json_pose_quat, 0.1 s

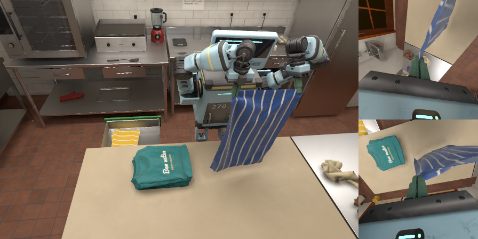R 380 -97 1428, 1 -1 -100, 1 100 -1, 2. L 376 217 1430, 43 17 -89, -90 1 -43, 2. Base. Camera 1169 -465 2004, -74 11 -67, 12 99 3
{"right": {"position": [0.380, -0.097, 1.428], "rotation": [0.005, 0.005, 1.000, -0.007], "gripper": 0.002}, "left": {"position": [0.376, 0.217, 1.430], "rotation": [0.217, -0.696, 0.678, -0.094], "gripper": 0.002}, "base": [0.000, 0.000, 0.000]}

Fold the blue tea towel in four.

{"right": {"rotation": [0.005, 0.004, 1.000, -0.008], "gripper": 0.000}, "left": {"gripper": 0.003}}
